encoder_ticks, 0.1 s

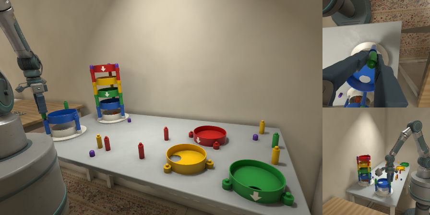R joints -43 21 123 0 35 65, 350 299 157, 1 0 -100, 36 93 0, 20. Torso joints 94. Base. Camera -180 -664 397, 86 43 -28, 43 -90 -6
1557,2289,3450,2044,2447,2785,20,94,0,0,2048

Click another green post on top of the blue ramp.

1557,2295,3454,2044,2436,2785,0,94,0,0,2048
